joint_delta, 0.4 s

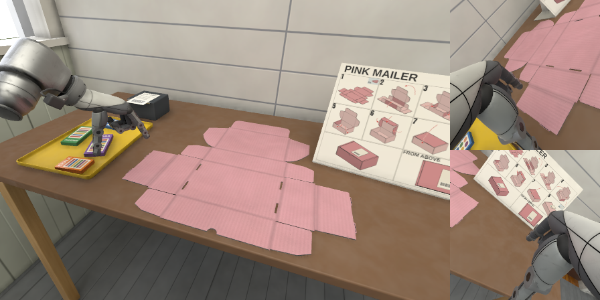R joints -39 109 -10 117 -2 -16 105, 456 -538 173, 6 -3 -100, 100 -1 6, 71, tips 9 -10 133, 17 108 136, 7 47 80, -11 43 72. L joints 27 61 -60 130 18 -56 54, 517 192 101, 6 -3 -100, -88 47 -7, 74, tips 9 10 133, 17 -112 134, 7 -47 80, -11 -43 72. Torso joints 800. Base. Camera 122 -234 411, 79 31 -52, 38 -92 3

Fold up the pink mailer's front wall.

R696411353506619462299501t500500500i500505498m500500500r500500500 L500499500499499501500499t500500500i501500501m501501500r500500500 T501 B500500500
